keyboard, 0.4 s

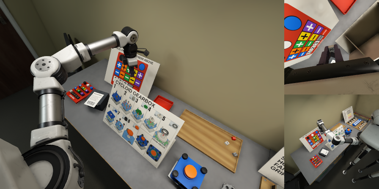R -51 483 606, 1 100 -1, 29 -1 -96, 17. Base. Camera 727, 2 74 67, 100 -2 0

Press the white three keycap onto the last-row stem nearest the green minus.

> a99 w32 e17 l1 x8
